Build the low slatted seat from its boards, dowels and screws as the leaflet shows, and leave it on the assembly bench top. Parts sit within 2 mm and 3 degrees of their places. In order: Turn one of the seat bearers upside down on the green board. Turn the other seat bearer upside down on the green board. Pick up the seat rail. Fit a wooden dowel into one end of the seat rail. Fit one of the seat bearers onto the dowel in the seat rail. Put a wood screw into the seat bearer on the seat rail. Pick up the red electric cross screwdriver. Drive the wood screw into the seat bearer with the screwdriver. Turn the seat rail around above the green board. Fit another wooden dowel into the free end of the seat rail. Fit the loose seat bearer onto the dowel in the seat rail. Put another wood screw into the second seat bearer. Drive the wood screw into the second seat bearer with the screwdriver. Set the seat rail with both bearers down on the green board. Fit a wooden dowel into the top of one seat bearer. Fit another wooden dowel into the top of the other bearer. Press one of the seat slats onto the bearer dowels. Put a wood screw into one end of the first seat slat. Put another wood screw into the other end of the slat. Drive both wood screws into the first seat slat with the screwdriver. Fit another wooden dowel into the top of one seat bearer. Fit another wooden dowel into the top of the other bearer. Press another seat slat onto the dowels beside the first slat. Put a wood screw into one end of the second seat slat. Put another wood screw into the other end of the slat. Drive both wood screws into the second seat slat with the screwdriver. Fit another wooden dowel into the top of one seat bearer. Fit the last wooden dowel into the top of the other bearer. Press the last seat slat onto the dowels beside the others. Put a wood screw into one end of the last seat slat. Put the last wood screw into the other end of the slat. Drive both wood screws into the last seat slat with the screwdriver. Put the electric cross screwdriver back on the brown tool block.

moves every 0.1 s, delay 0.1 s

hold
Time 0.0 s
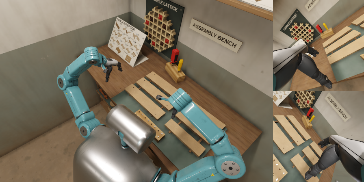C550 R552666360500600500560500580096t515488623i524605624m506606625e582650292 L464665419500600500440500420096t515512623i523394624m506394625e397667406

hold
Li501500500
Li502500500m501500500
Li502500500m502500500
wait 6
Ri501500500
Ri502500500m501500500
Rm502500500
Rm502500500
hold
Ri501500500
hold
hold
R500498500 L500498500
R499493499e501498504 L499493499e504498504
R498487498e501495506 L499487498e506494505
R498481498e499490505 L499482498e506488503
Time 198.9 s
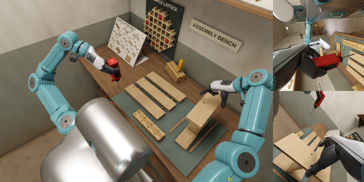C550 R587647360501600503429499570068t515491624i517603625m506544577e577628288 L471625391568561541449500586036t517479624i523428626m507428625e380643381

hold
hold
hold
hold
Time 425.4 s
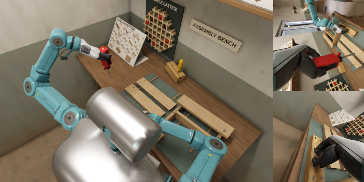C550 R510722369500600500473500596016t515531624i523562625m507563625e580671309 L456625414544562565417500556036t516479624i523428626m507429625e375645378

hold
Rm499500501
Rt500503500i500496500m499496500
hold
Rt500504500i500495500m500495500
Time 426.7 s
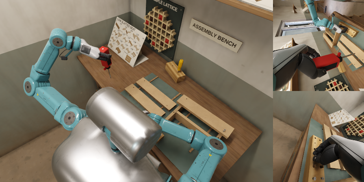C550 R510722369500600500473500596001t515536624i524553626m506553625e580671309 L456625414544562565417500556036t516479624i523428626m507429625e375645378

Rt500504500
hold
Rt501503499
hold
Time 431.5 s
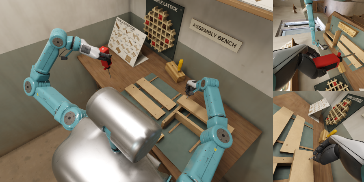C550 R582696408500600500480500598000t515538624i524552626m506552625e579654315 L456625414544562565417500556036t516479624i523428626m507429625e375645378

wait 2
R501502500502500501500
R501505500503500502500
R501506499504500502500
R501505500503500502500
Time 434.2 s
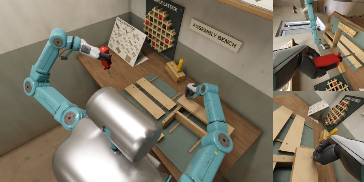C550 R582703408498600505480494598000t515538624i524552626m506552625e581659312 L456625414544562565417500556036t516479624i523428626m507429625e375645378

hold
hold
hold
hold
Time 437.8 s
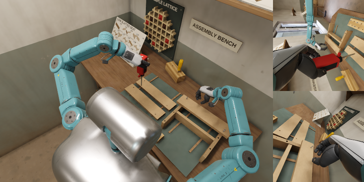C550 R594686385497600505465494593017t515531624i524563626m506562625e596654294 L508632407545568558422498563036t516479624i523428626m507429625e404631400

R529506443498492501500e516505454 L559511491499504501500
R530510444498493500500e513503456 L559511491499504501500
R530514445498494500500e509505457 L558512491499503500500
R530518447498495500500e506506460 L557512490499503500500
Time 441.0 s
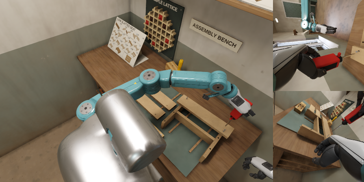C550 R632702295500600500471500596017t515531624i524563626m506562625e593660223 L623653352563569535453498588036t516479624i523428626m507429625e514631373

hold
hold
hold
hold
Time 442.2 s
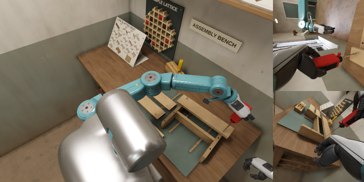C550 R632703295500600500471500596017t515531624i524563626m506562625e593660223 L624659351563569535453498588036t516479624i523428626m507429625e516634372

hold
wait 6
L499500501
L499501501
L500502500
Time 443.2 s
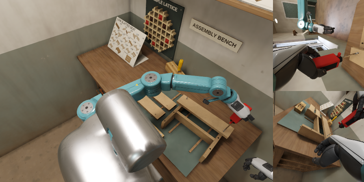C550 R632703295500600500471500596017t515531624i524563626m506562625e593660223 L624660351563569535453498588036t516479624i523428626m507429625e516634372

hold
L500502499
L499502500
L499503501
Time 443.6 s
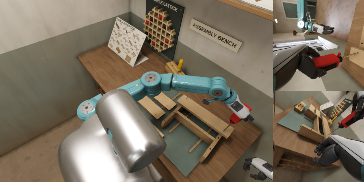C550 R632703295500600500471500596017t515531624i524563626m506562625e593660223 L624660351563569535453498588036t516479624i523428626m507429625e516635372

L500505501
L501506500
L501508500
L501509501
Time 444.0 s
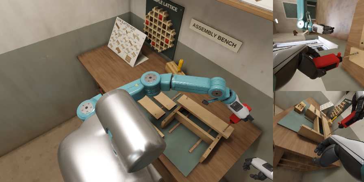C550 R632702295500600500471500596017t515531624i524563626m506562625e593660223 L624661351564569535453499588036t515479624i523428626m506429625e516635373

L500509501
L500509501
hold
hold
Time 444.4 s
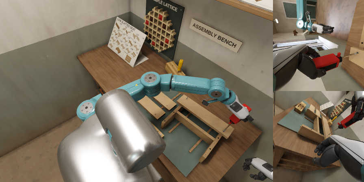C550 R632702295500600500471500596017t515531624i524563626m506562625e593660223 L624661351564568535453499588036t514479624i523428626m506429625e516636373

L500509501
hold
hold
L501509501
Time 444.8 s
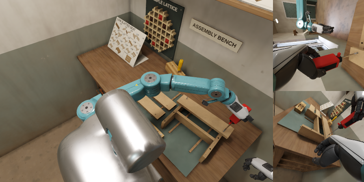C550 R632702295500600500471500596017t515531624i524563626m506562625e593660223 L624662351564568535452499588036t514479624i523428626m506429625e516636373

hold
hold
L500508500
hold
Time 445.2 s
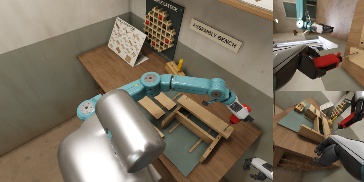C550 R632702295500600500471500596017t515531624i524563626m506562625e593660223 L624662351564568535452499588036t514479624i523428626m506429625e516636373

hold
hold
hold
hold
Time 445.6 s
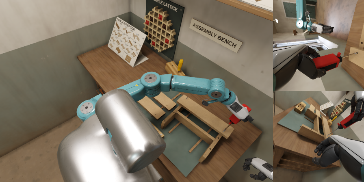C550 R632702295500600500471500596017t515531624i524563626m506562625e593660223 L624662351564568535452499588036t514479624i523428626m506429625e516636373

hold
hold
L500508501
L500510501
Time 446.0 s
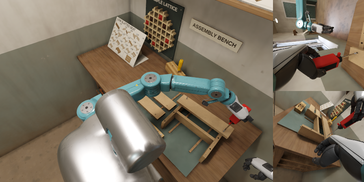C550 R632702295500600500471500596017t515531624i524563626m506562625e593660223 L624662351564568535452499588036t514479624i523428626m506429625e516636373

hold
L500510500
hold
hold
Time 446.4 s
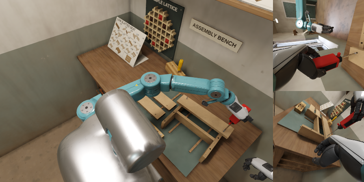C550 R632702295500600500471500596017t515531624i524563626m506562625e593660223 L624662351564568535452499588036t514479624i523428626m506429625e516636373

L501510501
hold
L500510501
hold
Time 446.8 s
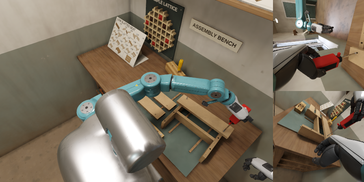C550 R632702295500600500471500596017t515531624i524563626m506562625e593660223 L624663351564568536452499588036t514479624i523428626m506429625e516637373

L500510501
hold
hold
L500510500
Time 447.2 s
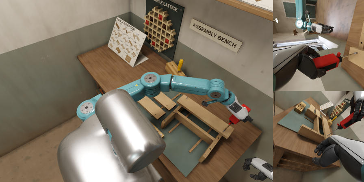C550 R632702295500600500471500596017t515531624i524563626m506562625e593660223 L624663351564568536452499588036t514479624i523428626m506429625e516637373

hold
hold
L501511501
hold
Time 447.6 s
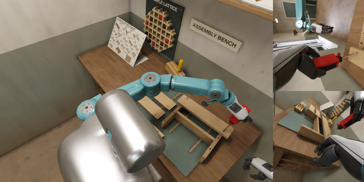C550 R632702295500600500471500596017t515531624i524563626m506562625e593660223 L624663351564568536452499588036t514479624i523428626m506429625e516637373

hold
hold
L500511501
hold
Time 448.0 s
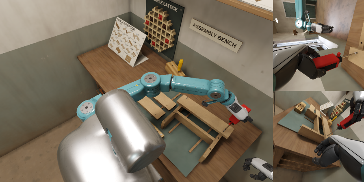C550 R632702295500600500471500596017t515531624i524563626m506562625e593660223 L624663351564568536452499588036t514479624i523428626m506429625e516637373

hold
L500511500
hold
hold
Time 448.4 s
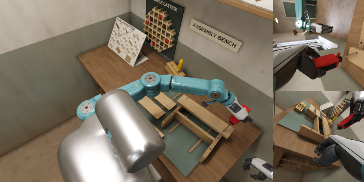C550 R632702295500600500471500596017t515531624i524563626m506562625e593660223 L624663351564568536452499588036t514479624i523428626m506429625e516637373

L500511501
hold
L500511501
hold
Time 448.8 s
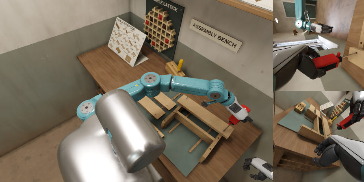C550 R632702295500600500471500596017t515531624i524563626m506562625e593660223 L624664351564568536452499588036t514479624i523428626m506429625e516637374

L501511500
hold
L500512500
hold
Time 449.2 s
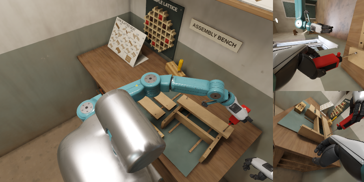C550 R632702295500600500471500596017t515531624i524563626m506562625e593660223 L624664351564568536452499588036t514479624i523428626m506429625e516637373

hold
hold
L500512501
hold
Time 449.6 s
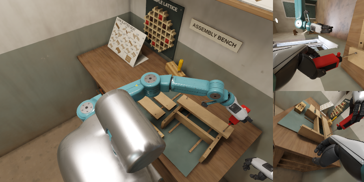C550 R632702295500600500471500596017t515531624i524563626m506562625e593660223 L624664351564568536452499588036t514479624i523428626m506429625e516637374

hold
L500512500
hold
L500512500
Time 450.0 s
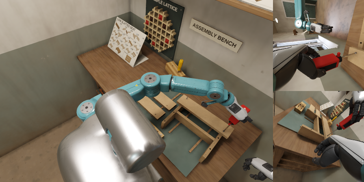C550 R632702295500600500471500596017t515531624i524563626m506562625e593660223 L624664351564568536452499588036t514479624i522428626m506429625e516637374

hold
L501512501
L501513500
L500513500
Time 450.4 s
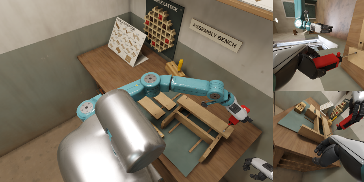C550 R632702295501600500471500596017t515531624i524563626m506562625e593660223 L624664351564568536452499588036t514479624i522428626m506429625e516638374

hold
hold
hold
L500513500
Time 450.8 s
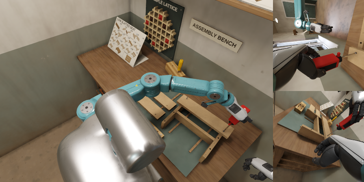C550 R632702295501600500471500596017t515531624i524563626m506562625e593660223 L624665351564568536452499588036t514479624i522428626m506429625e516638374

hold
hold
L500513501
hold
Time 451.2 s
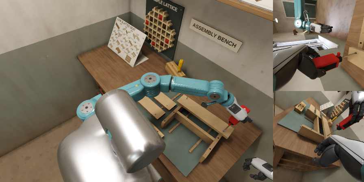C550 R632702295501600500471500596017t515531624i524563626m506562625e593660223 L624665351564568536452499588036t514479624i522428626m506429625e516638374

L500513500
L500513500
hold
L500514500
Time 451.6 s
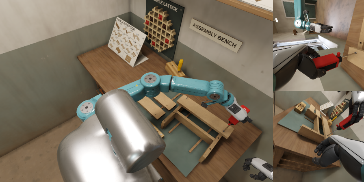C550 R632702295501600500471500596017t515531624i524563626m506562625e593660223 L624665351564568536452499588036t514479624i522428626m506429625e516638374

hold
hold
hold
hold
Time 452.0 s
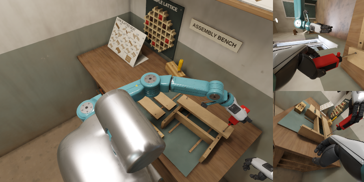C550 R632702295501600500471500596017t515531624i524563626m506562625e593660223 L624665351564568536452499587036t514479624i522428626m506429625e516638374

hold
hold
hold
hold
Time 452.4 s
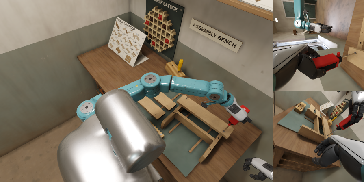C550 R632702295501600500471500596017t515531624i524563626m506562625e593660223 L624665351564568536452499587036t514479624i522428626m506429625e516638374

hold
L500513500
hold
L500514500
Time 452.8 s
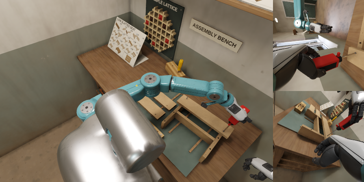C550 R632702295501600500471500596017t515531624i524563626m506562625e593660223 L624665351564568536451499587036t514479624i522428626m506429625e516638374

hold
hold
hold
L500514500
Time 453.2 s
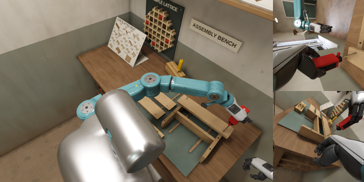C550 R632702295501600500471500596017t515531624i524563626m506562625e593660223 L624665351564568536451499587036t514479624i522428626m506429625e516638374

hold
L500514500
hold
hold
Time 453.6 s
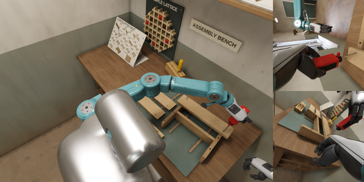C550 R632702295501600500471500596017t515531624i524563626m506562625e593660223 L624666351564568536451499587036t514479624i522428626m506429625e516638374

L500515500
hold
hold
L501515501
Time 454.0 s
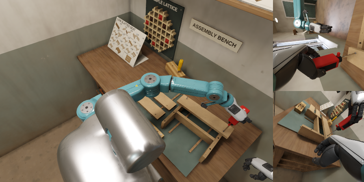C550 R631702295501600500471500596017t515531624i524563626m506562625e593660223 L624666351564568536451499587036t514479624i522428626m506429625e516638374

hold
L500515500
hold
L500515500
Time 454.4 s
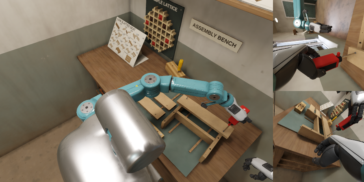C550 R632702295501600500471500596017t515531624i524563626m506562625e593660223 L625666351564568536451499587035t514479624i522428626m505429625e516638374

hold
L500516500
hold
hold
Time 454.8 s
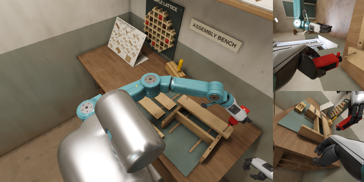C550 R631702295501600500471500596017t515531624i524563626m506562625e593660223 L625666351564568536451499587035t514479624i522428626m505429625e516639374

hold
hold
L500516500
hold
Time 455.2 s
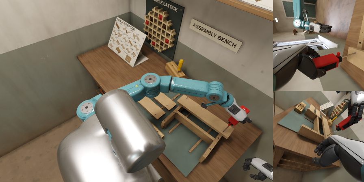C550 R631702295501600500471500596017t515531624i524563626m506562625e593660223 L625666351564568536451499587036t514479624i522428626m505429625e516639374

hold
L500516500
hold
hold
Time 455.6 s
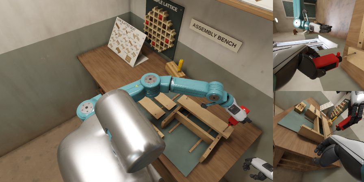C550 R631702295501600500471500596017t515531624i524563626m506562625e593660223 L625666351564568536451499587036t514479624i522428626m505429625e516639374

L500516500
L500517500
hold
hold
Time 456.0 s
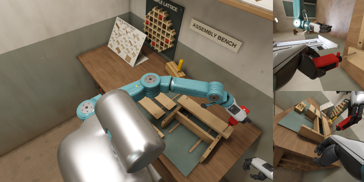C550 R631702295501600500471500596017t515531624i524563626m506562625e593660223 L625666351564568536451499587036t514479624i522428626m505429625e516639374

hold
hold
hold
hold
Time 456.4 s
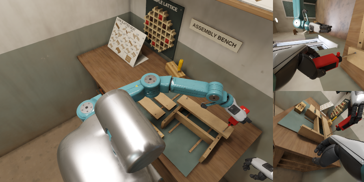C550 R631702295501600500471500596017t515531624i524563626m506562625e593660223 L625667351564568536451499587036t513479624i522428626m505429625e516639374

hold
hold
hold
hold
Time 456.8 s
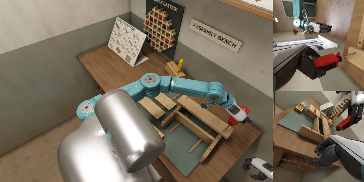C550 R631702295501600500471500596017t515531624i524563626m506562625e593660223 L625667351564568537451499587036t514478624i522427626m505429625e516639374

hold
L499515500
hold
hold
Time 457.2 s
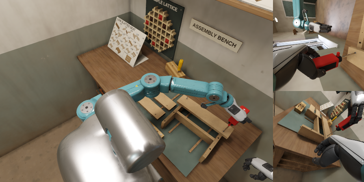C550 R631702295501600500471500596017t515531624i524563626m506562625e593660223 L625666351564568537451499587036t514478624i522427626m505429625e516639374

L500516500
hold
hold
hold
